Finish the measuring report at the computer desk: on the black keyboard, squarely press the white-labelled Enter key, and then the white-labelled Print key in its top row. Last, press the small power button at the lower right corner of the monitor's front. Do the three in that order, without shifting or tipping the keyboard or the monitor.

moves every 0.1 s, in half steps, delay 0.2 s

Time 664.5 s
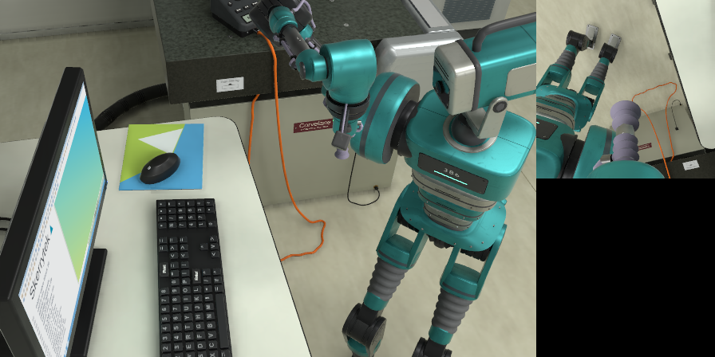C546 R539685444503600497400503495040e512658509

hold
R491506499493502505500
R480514497483506511500
R467524498472512517500
R455534496464516524500
R444542494461518528500
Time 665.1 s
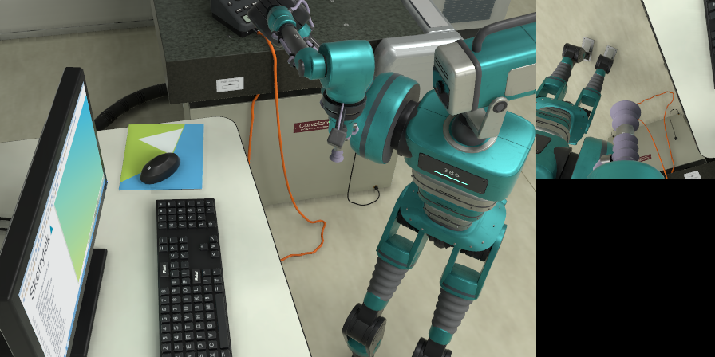C546 R535688444497599488400497499040e512659512

R438548494461520528500
R431554492467522525500
R421564489474524521500
R417570489482526513500e473548513
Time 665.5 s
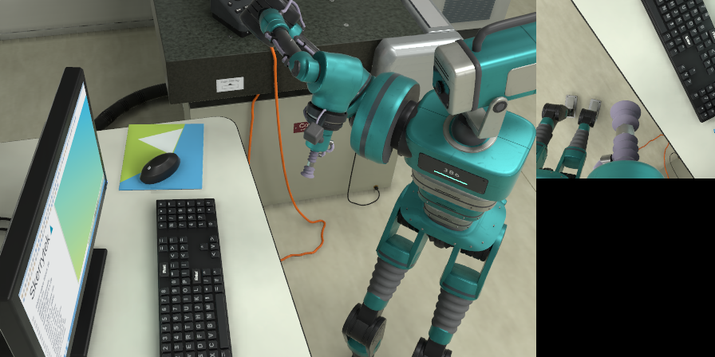C546 R523698442475589462404480517040e508666523

R417574491491526504500
R417576491495526498500
R419578490496526495500
R422582491494528496500
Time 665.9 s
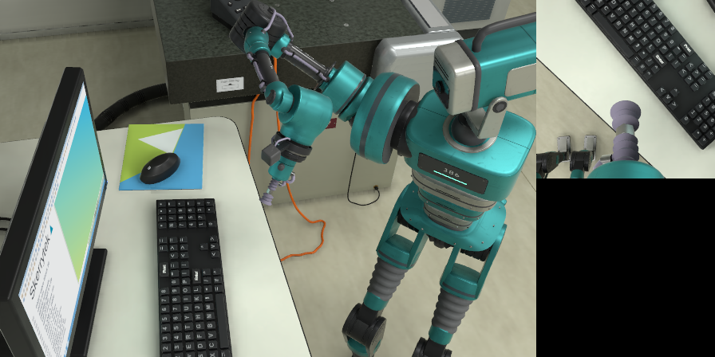C546 R504714440461582458410476538040e502676526

R424584493493528494500
R431582494499528485500
R440582495509528473500
R455572496517526466500
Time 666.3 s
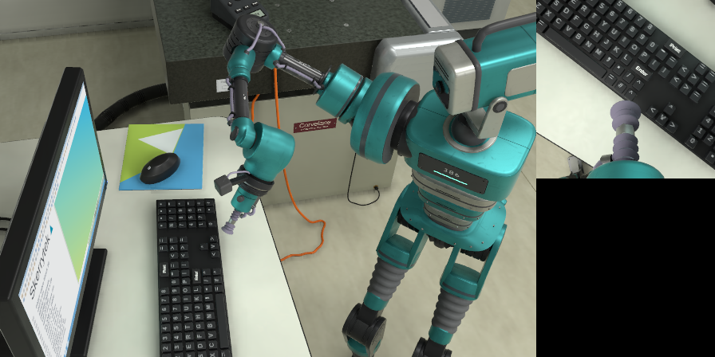C546 R487732438457583463419483556040e498683524

R469558497522524464500
R480544497525520465500
R489534498525516469500
R495524498519512476500
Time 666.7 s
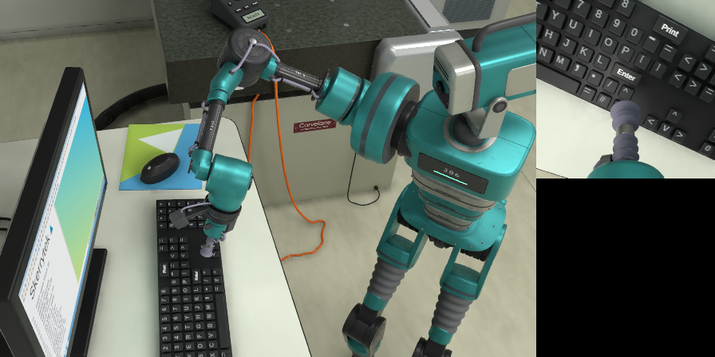C546 R478746437475595484428493570040e495684513

R497516499513508482500
R498508501507504491500
R500504500503502497500
hold
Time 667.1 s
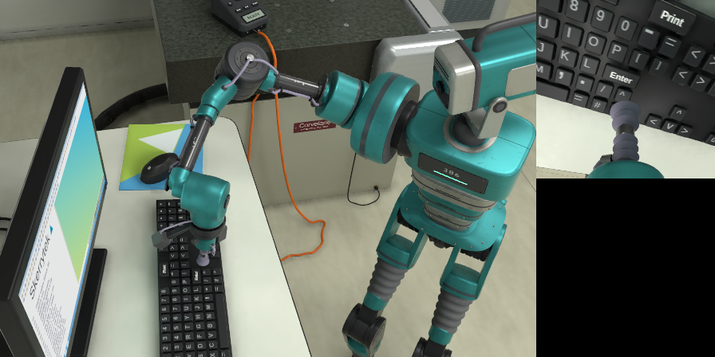C546 R477751436491600498433495575040e494685504

R500500500
hold
R491510493
R478524483
R476530481
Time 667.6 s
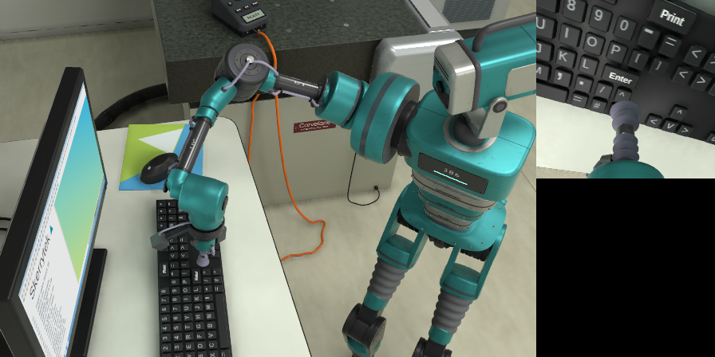C546 R477752436492600499434495575040e494686503

R486528492e493522488
R497522499e495516498
R500514500500500500500
R500510500
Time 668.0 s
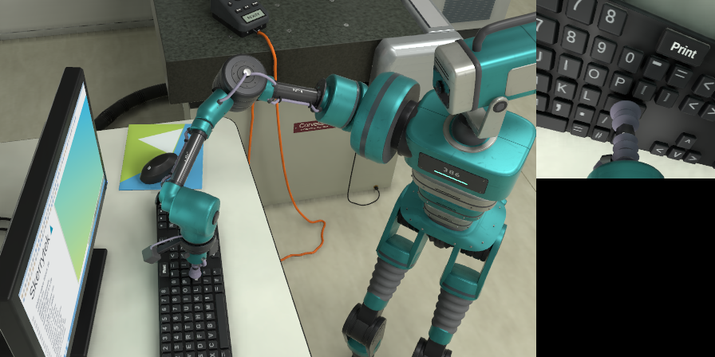C546 R473758433492600499434495575040e493689498

R498508501
R498510501
R500512500
R500508500
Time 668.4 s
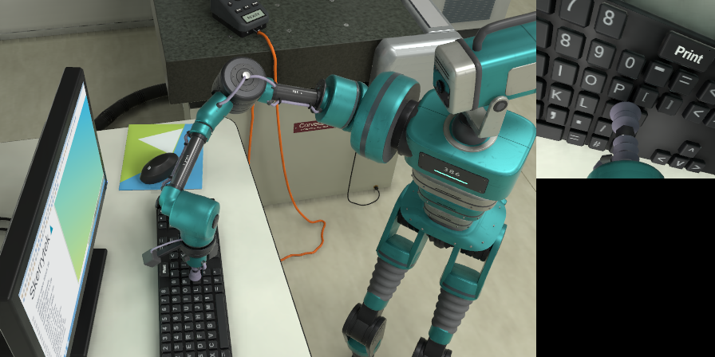C546 R473760433492600499434495575040e493690498

R500504500
hold
hold
hold
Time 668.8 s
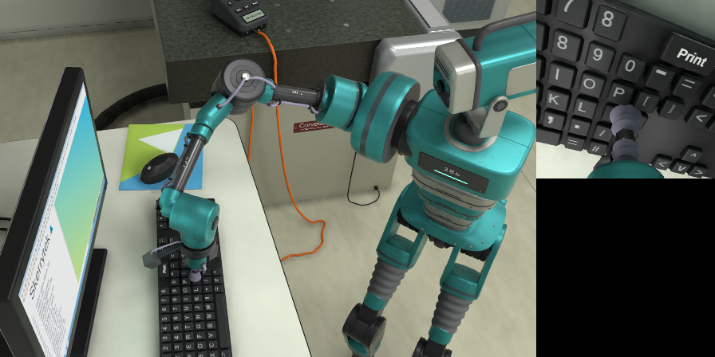C546 R473761433492600499434495575040e493691497

R502484499
R498468501
R476464505
R452468510
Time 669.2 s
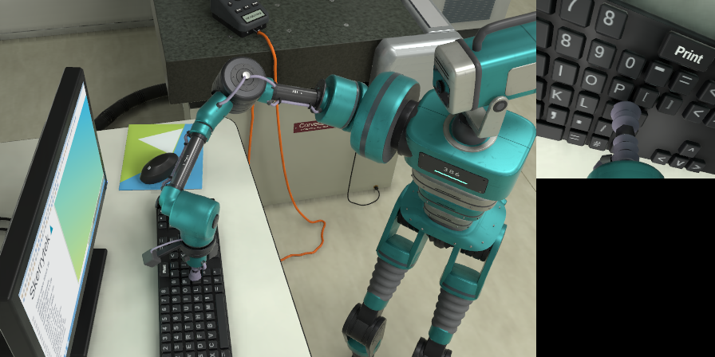C546 R473759433492600499434495575040e493690498

R437486514
R434502512
R452514510
R478520504
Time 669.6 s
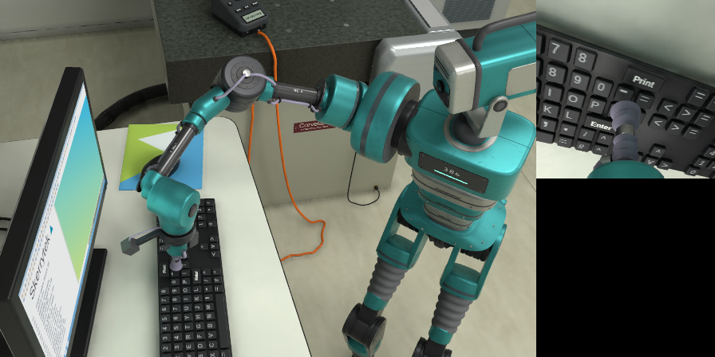C546 R462754436492600499434495575040e493690498

R492518501
R497512499
R499510498
R500510500
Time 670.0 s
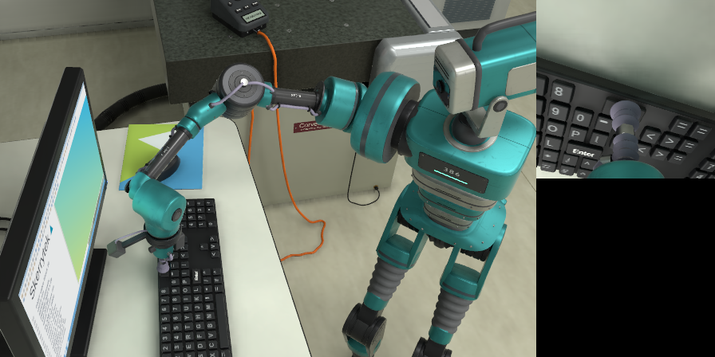C546 R457758436492600499434495575040e492693496

R500510500
R500510500
hold
R500504500
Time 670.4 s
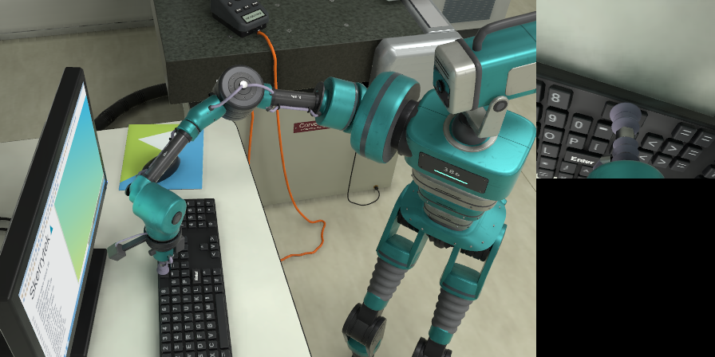C546 R457760436492600499434495575040e492693496

hold
hold
hold
R501482502499502503500
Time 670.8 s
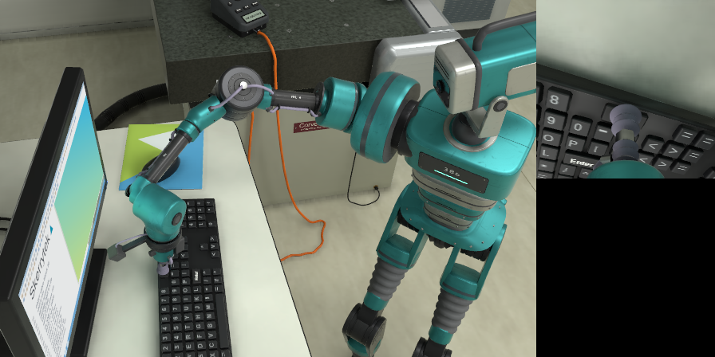C546 R457760436492600499434495575040e492694496

R501458504499506509500
R501440515497516520500
R496434529495524532500e510462548
R485448551493528539500
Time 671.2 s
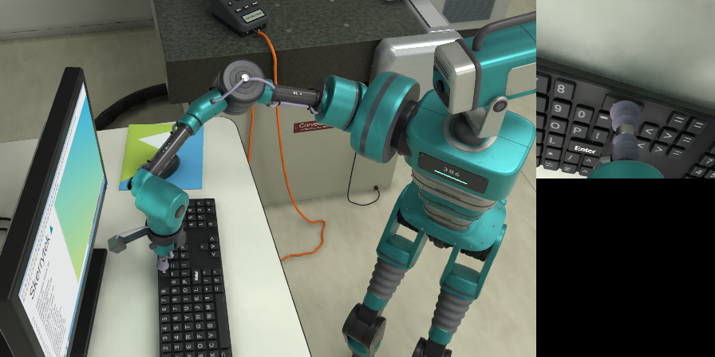C546 R457754437486599499437492577040e493691497

R474468568492528540500
R470482573489526538500
R467492575489526538500
R462498574487526539500
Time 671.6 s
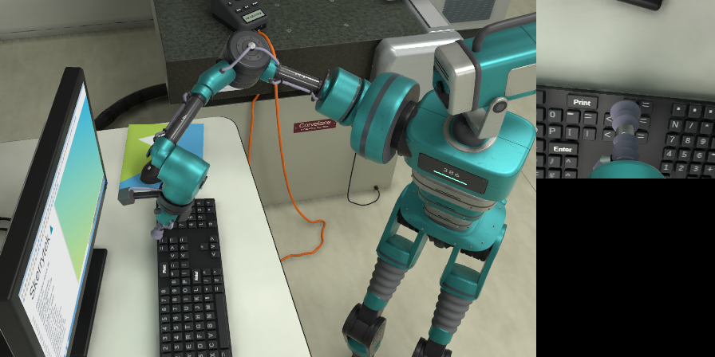C546 R453744449458591497458483589040e495684512

R459500573485524538500
R455502573483522539500
R453504567481522539500e513552561
R452506553482518537500e514514535
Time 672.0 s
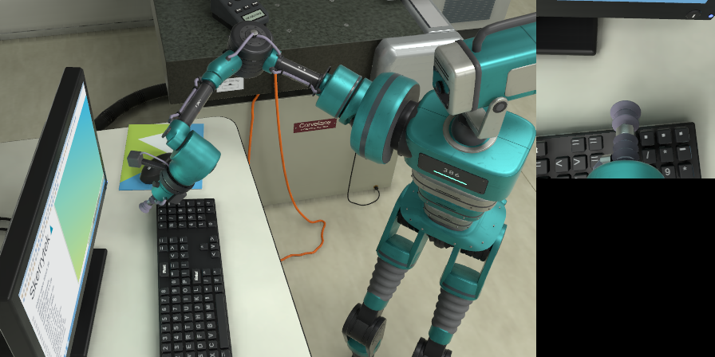C546 R444743466433574497480486597040e497690529

R454506541484514532500
R459504528487510522500
R469502514491508516500
R484504504
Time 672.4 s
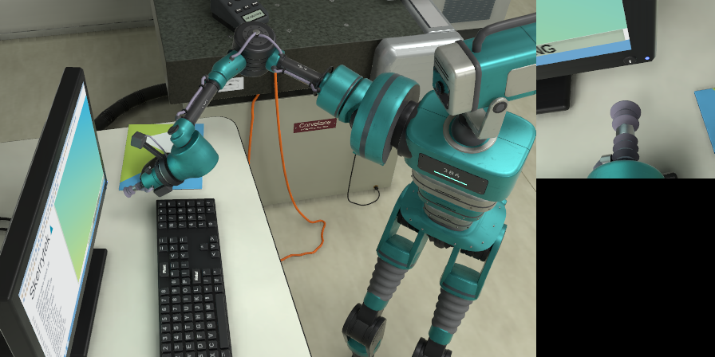C546 R434744476416555497494497600040e500695538

R496502501499502503500
hold
hold
hold
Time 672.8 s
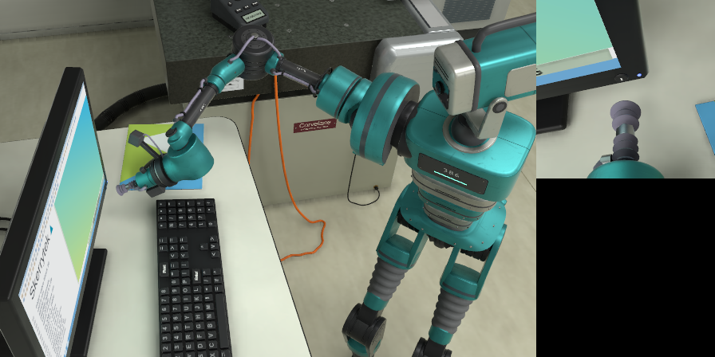C546 R431745477413550498497500600040e499698538

hold
R485500501
R473500502
R477502502
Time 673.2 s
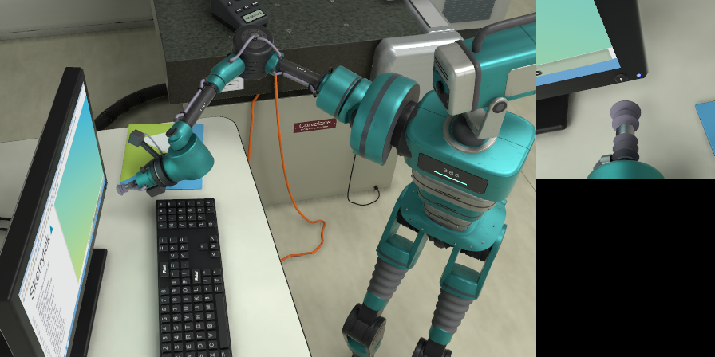C546 R430744477413550498497500600040e499698538

R485500499
R489500500
R492502501
R494500500
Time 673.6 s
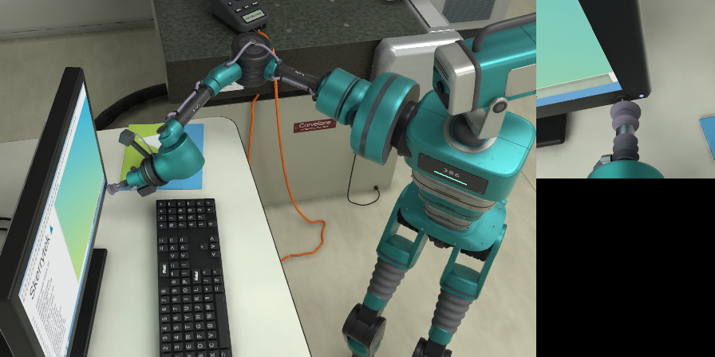C546 R426745477413550498498500600040e498702538

R494500500
R491500499
R491500499
hold
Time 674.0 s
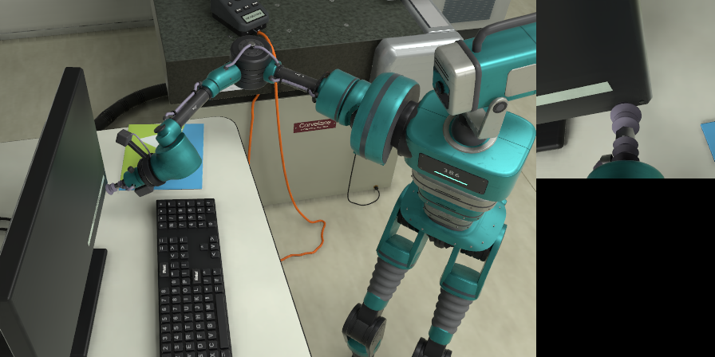C546 R424745477413550498497500600040e498704538

hold
hold
hold
R517500500501500497500
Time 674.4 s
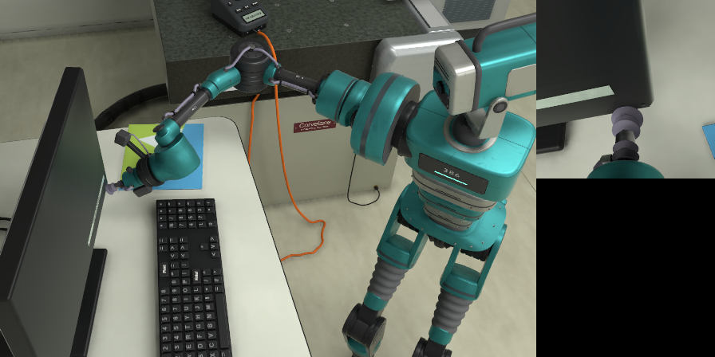C546 R424745477413550498497500600040e498706538

R543498501501500491500
R567488502500500478500
R582476503501500468500
R587466503501500463500
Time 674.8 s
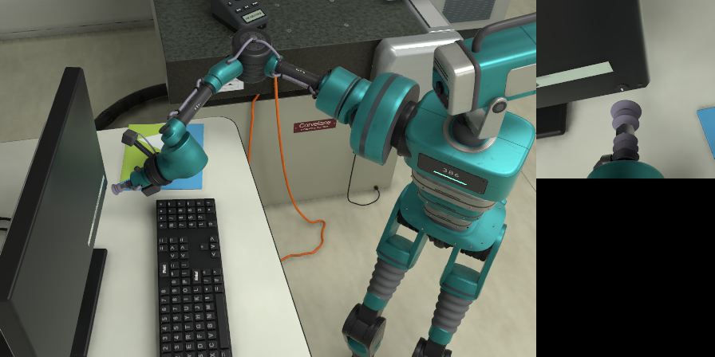C546 R430744477416554498497500600040e499700538

R582462503501500463500
R565466501501500468500
R543474501500500477500
R522486500499500487500
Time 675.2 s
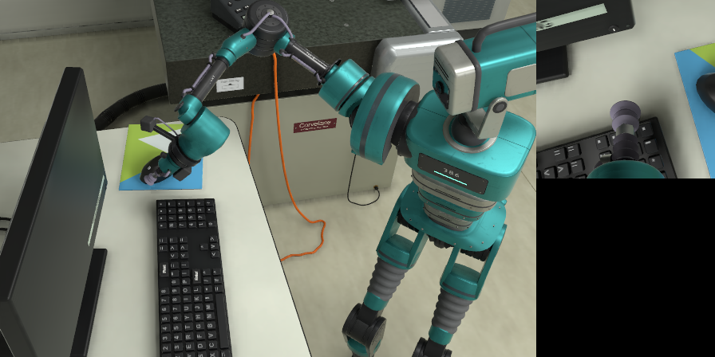C546 R448737478432574498497500600040e505684540

hold
hold
hold
hold
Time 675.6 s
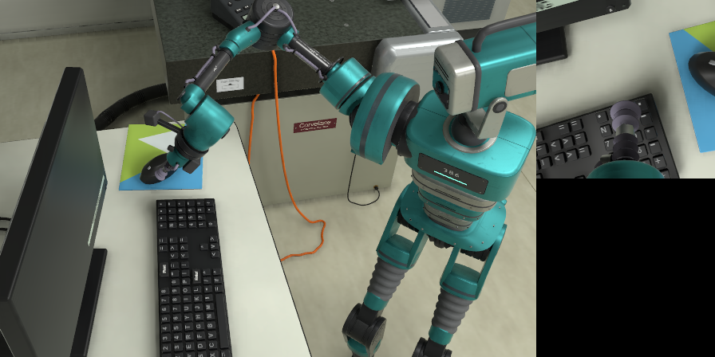C546 R453734478438579498497500600040e507681542

hold
hold
hold
hold
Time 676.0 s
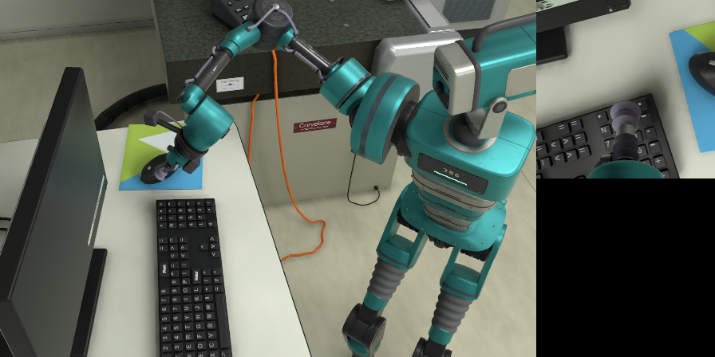C546 R452734478438579498497500600040e507681542

hold
hold
hold
hold
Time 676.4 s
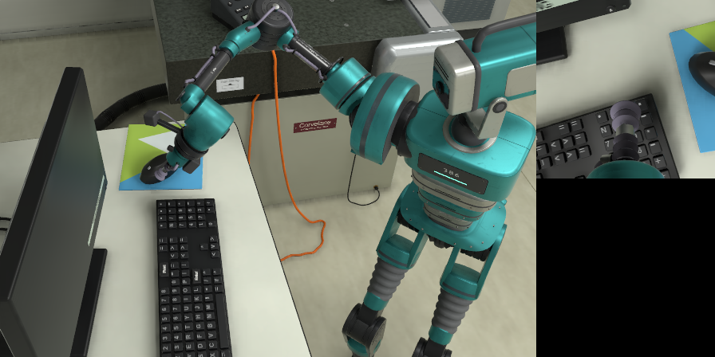C546 R452734478438579498497500600040e507681542

hold
hold
hold
hold
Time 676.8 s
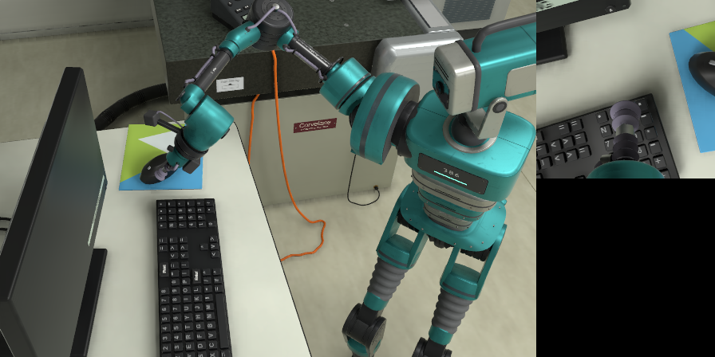C546 R452734478438579498497500600040e507681542

hold
hold
hold
hold
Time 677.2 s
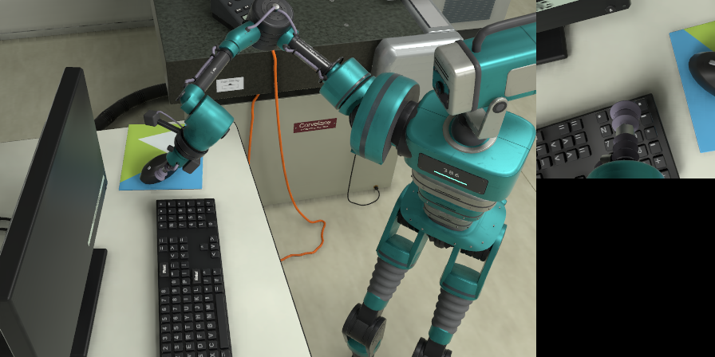C546 R452734478438579498497500600040e507681542

done
